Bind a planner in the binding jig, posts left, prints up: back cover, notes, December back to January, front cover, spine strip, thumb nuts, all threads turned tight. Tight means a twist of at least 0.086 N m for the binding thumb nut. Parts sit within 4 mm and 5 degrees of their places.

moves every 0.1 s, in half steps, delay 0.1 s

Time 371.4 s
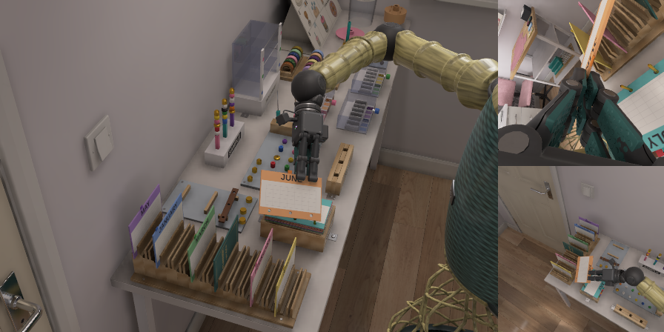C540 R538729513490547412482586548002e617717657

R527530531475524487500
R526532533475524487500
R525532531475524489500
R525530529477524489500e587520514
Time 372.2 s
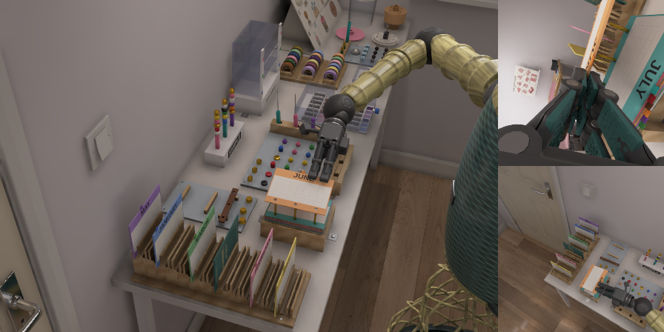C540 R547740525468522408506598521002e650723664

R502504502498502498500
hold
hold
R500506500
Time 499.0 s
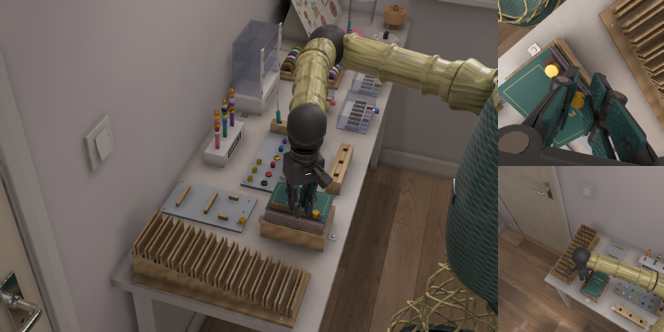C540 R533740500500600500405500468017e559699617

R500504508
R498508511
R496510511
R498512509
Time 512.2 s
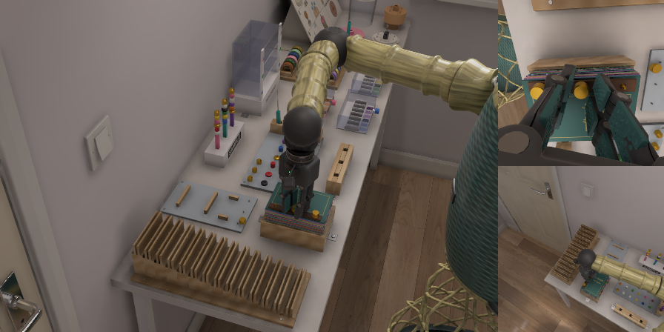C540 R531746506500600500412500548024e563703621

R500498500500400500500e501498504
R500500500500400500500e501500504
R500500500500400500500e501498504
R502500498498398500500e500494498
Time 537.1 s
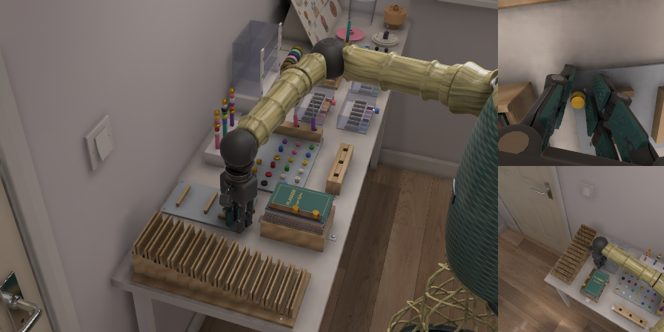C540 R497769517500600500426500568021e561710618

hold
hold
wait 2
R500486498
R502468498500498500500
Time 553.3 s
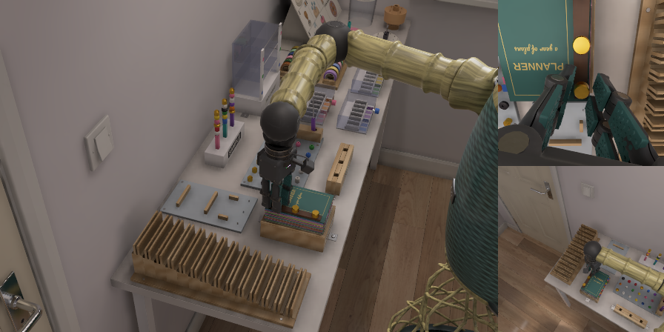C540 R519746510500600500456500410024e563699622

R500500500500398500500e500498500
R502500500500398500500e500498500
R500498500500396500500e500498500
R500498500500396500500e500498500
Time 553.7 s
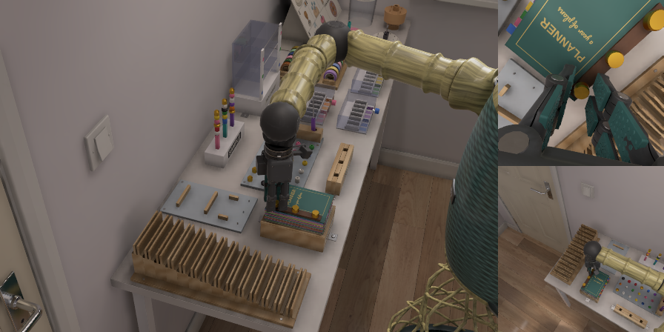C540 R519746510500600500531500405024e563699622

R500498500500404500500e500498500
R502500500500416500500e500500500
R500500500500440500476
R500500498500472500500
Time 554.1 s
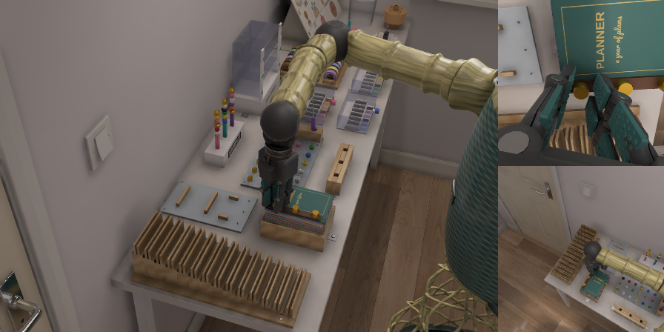C540 R519746510500600500583500445024e563698622

hold
hold
hold
hold
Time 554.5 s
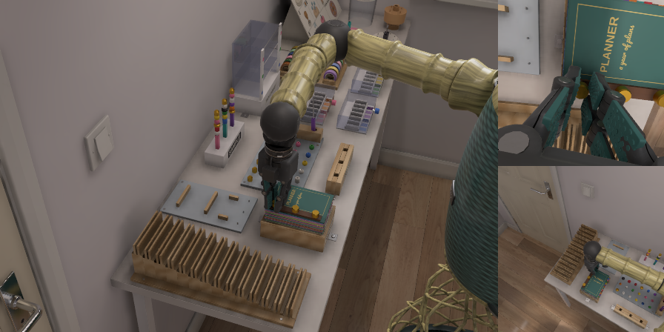C540 R519746510500600500587500450013e563698622

R500500500500516500500e503508503
R500500500500544500500
R500500500500572500500e500504500
R500502500500590500500
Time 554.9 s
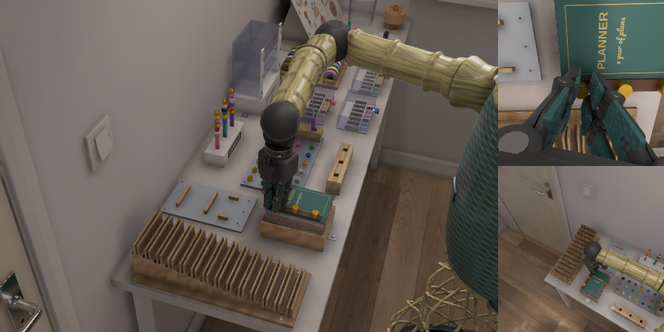C540 R519746510500600500568500427013e563699622

R500502500500600500500e500502500
R500502500500604500500e503506503
R500502500500604500500e503508503
R500502500500604500500e500500500
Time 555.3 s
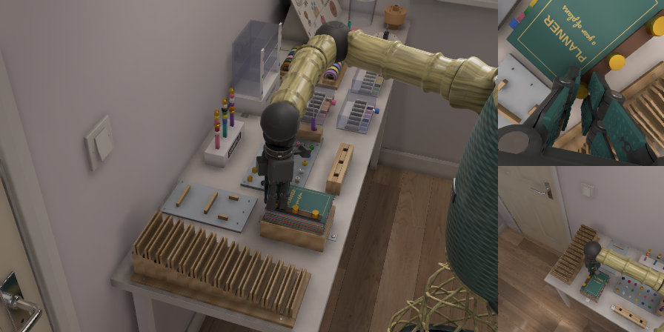C540 R519746510499600500499500400013e563699622

R500502500500602500500e500502502
R500502500500602500500e500506500
R500502500500604500500
R500502500500604500500e500498500
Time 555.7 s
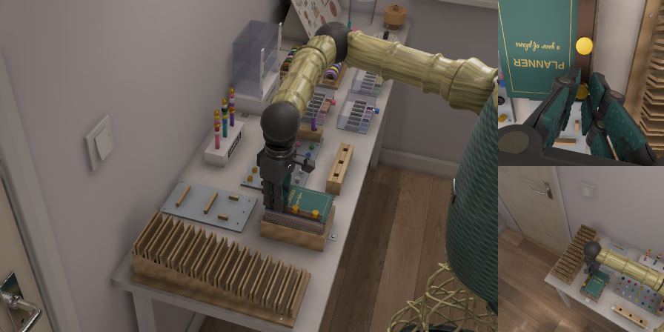C540 R519746510499600500430500428013e563699622

R500502500500604500500e500506500
R500502500500602500500e500508500
R500502500500602500500e500504500
R500502500500604500500e500502500
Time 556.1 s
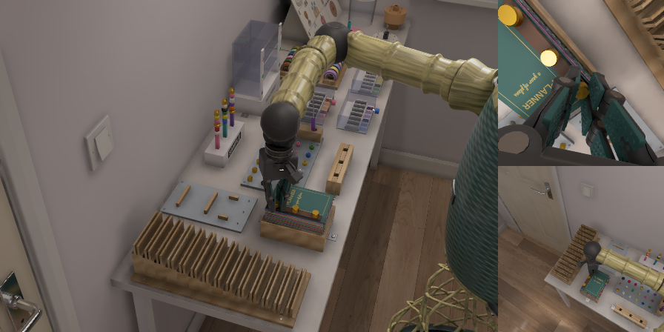C540 R519746510499600500400499497013e563700622

R500502500500604500500e500502500
R500502500498602500500e502502502
R500502500498602500500e502502502
R500502500500604500500e500504500
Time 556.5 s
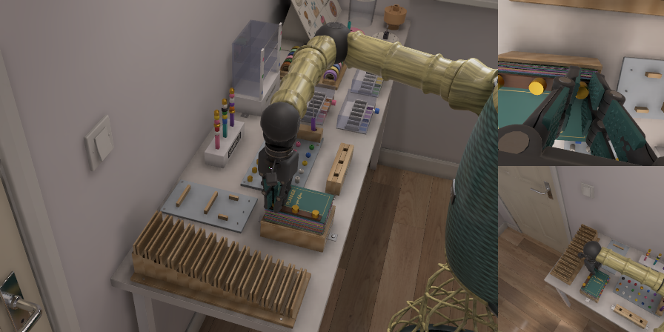C540 R519746510499600500426499567013e563700622

R500502500500604498500e500504500
R500502500500602498500e500504500
R500502500500604500500e500504500
R500502500500604500500e503506503
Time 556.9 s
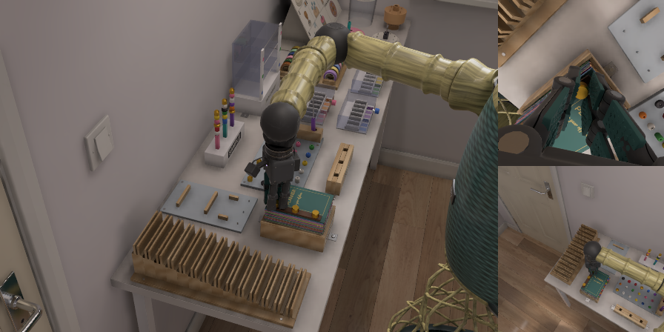C540 R519746510499600500494500600013e563701622

R500502500500602500500e503504503
R500502500500604500500e500500500
R500502500500604500500e500502502
R500502500500604500500e500504500
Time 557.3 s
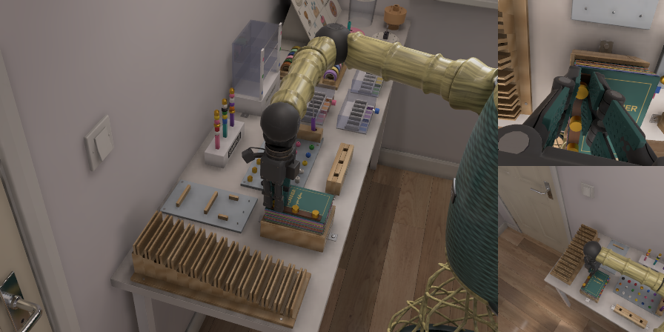C540 R519746510499600500565500576013e563701622

R500502500500602500500e500504500
R500502500500602500500e500504500
R500502500500592500500
R500502500498574500500e502500502
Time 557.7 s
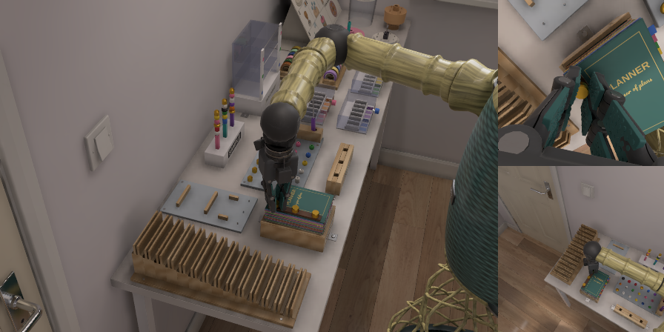C540 R519746510499600500599500512013e563701622

R500502500498544500500
R500502500500518500500
hold
hold
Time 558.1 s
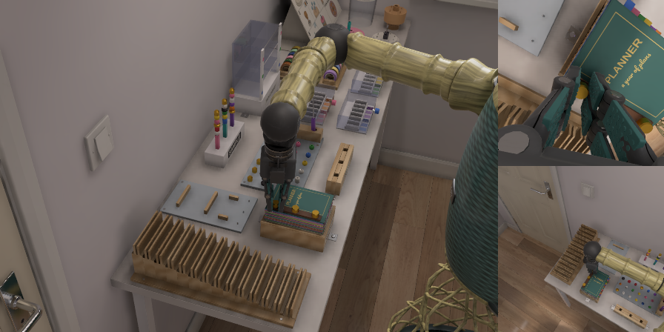C540 R519746510499600500600501491013e563701622

R500502500500498500511
hold
hold
hold
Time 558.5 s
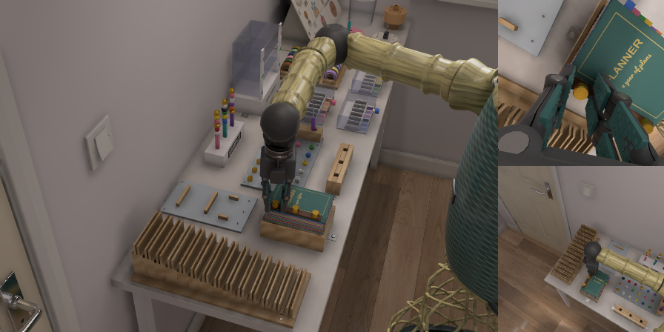C540 R519746510499600500600501492024e563701622

R500498500500496500500
R500498500500474500500e500506498
R500500500500444500500
R502500498500420500500e500496502
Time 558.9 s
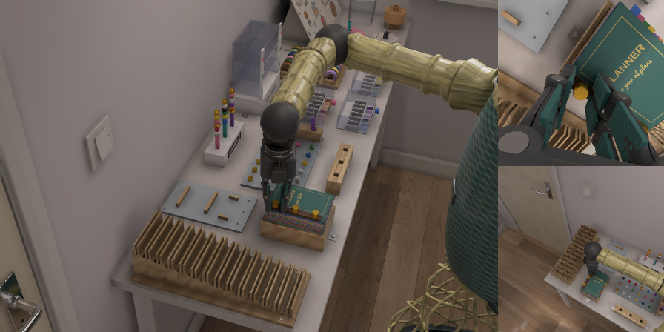C540 R519746510500600500599500513024e563701622

R502498498500406500500e500498502
R500498498500398500500e500500502
R498498500500396500500e500500500
R500498500500398500500e500498500
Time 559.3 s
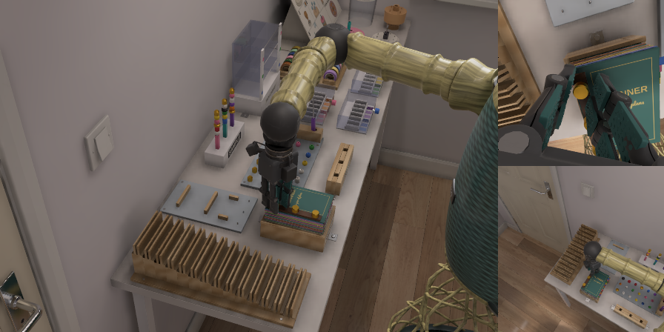C540 R519746510500600500565500576024e563701622

R502500500500398500500e500498500
R500500500500398500500e500498500
R500500500500396500500e500498500
R500500498500396502500e500496502
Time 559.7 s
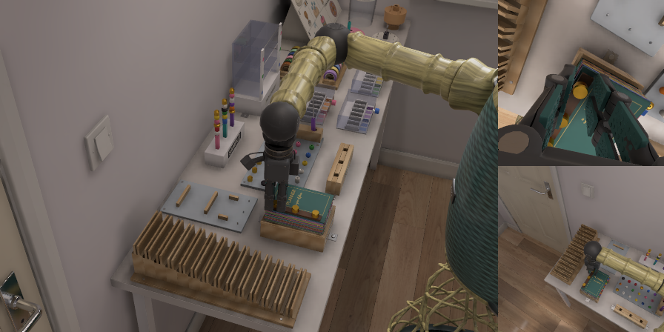C540 R519746510500600500494500600024e563700622

R502500498500396502500e500496502
R500498500500396500500e500500500
R500498500500398500500e500504498
R500500500500398500500
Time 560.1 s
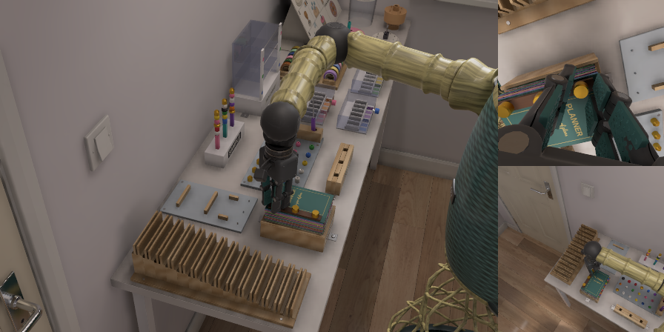C540 R519746510500600500427500568024e563700622

R500500500500396500500e500498500
R500500500500396500500e500502500
R500502498500398500500e500504502
R500500498500398502500e500496502
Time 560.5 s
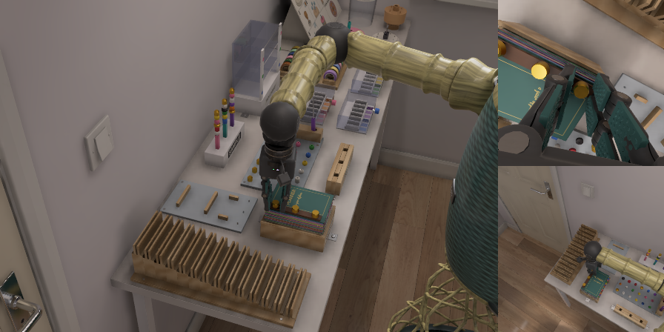C540 R519746510500600500400500498024e563700622

R502498498500396502500e500498500
R502498500500396500500e500498500
R500500500500398500500e500498500
R500500500500398500500e500498500
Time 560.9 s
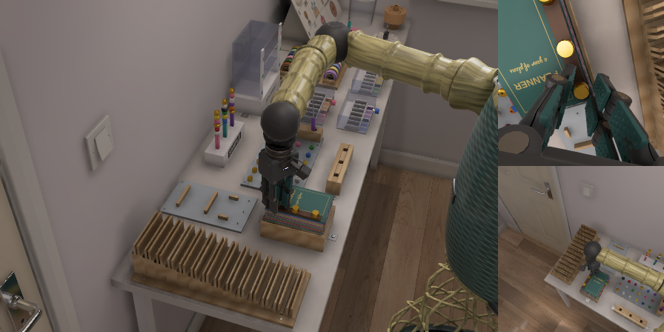C540 R519746510500600500430500428024e563699622

R500500500500398500500e500502498
R500500500500396500500e500498500
R500500500500396500500e500498500
R500500500500398500500e500500500
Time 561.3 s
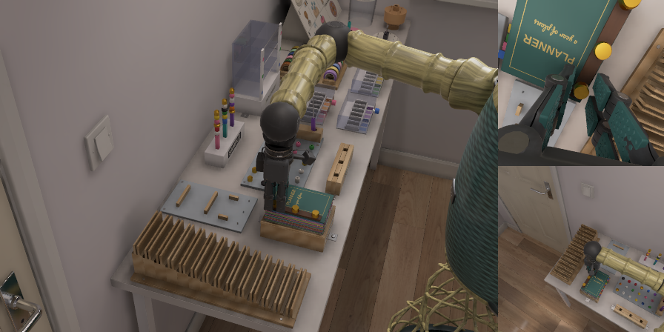C540 R519746510500600500500500400024e563699622

R500498498500398500500e500502502
R502500498500398500500e500500502
R500500500500402500500e500498500
R500500500500414500500
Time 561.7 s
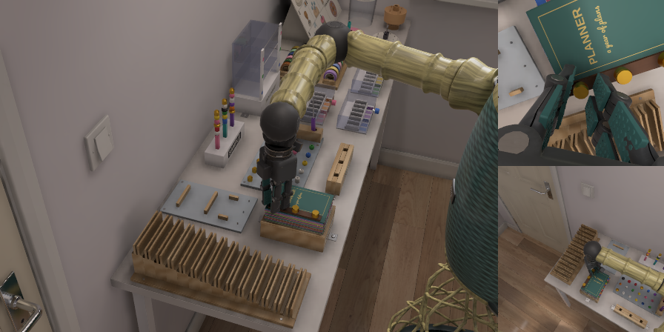C540 R519746510500600500568500427024e563699622

R500500500500436500476e500498500
R500498500500466500500
hold
R500500500
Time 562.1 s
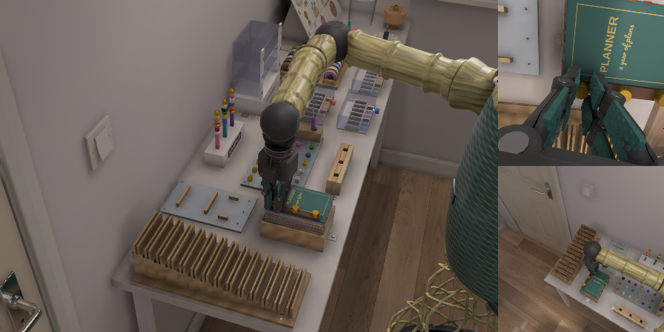C540 R519746510500600500587500450013e563699622

R500500500500512500500
R500500500500538500500e500500500
R500500500500566500500e500504500
R500500500500588500500e500504498
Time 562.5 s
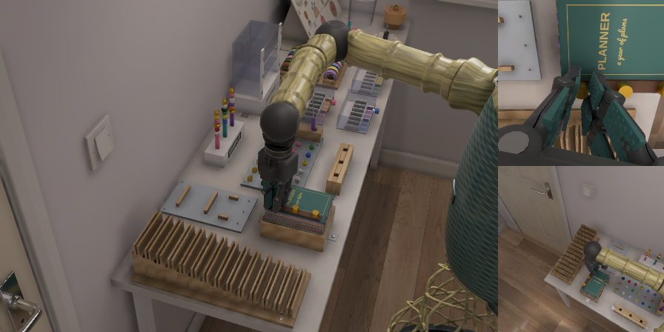C540 R519746510500600500571500429013e563699622

R500502500500598500500e500504498
R500502500500602500500e503502503
R500502500500604500500e500500498
R500502500500604500500e500504498
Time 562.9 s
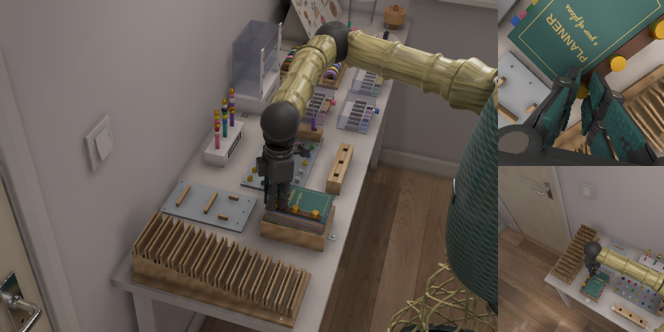C540 R519746510500600500503500400013e563699622

R500502500500602500500e500508500
R500502500500602500500e500502500
R500502500500604500500e500498500
R500502500500604498500e500504498
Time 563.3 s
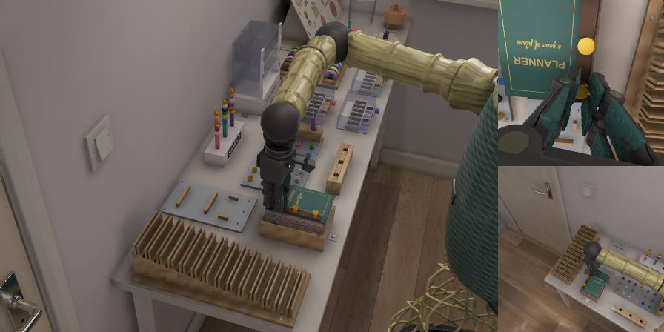C540 R519746510499600500433499426013e563699622

R500502500500604498500e500502500
R500502500500602500500e500500500
R500502500500602500500e500506498
R500502500500604500500e500508498
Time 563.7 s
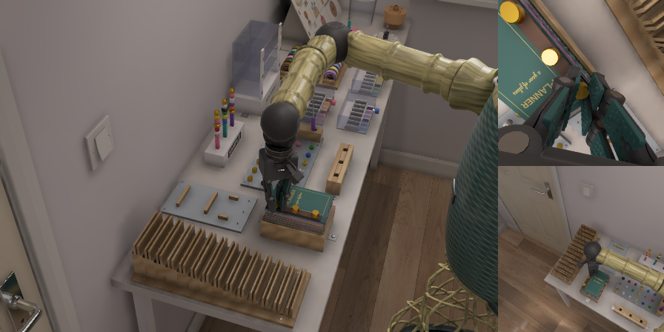C540 R519746510499600500400499494013e563700622

R500502500500602500500
R500502500500602498500e500500500
R500502500500604498500e500508498
R500502500500604500500e500504500
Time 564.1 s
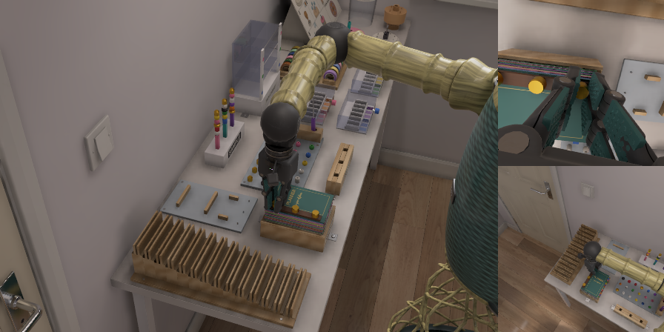C540 R519746510499600500424500565013e563700622

R500502500500604500500e500500500
R500502500500604498500e500504500
R500502500500602500500e500506500
R500502500500602500500e503508503
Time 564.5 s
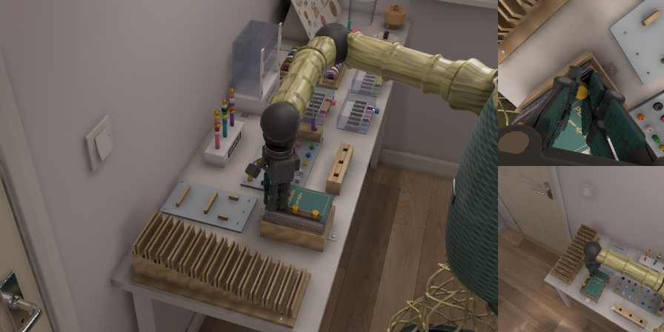C540 R519746510499600500490500600013e563701622

R500502500500602500500e503506503
R500502500500604500500e500502500
R500502500500604500500e500502502
R500502500500602500500e500502500
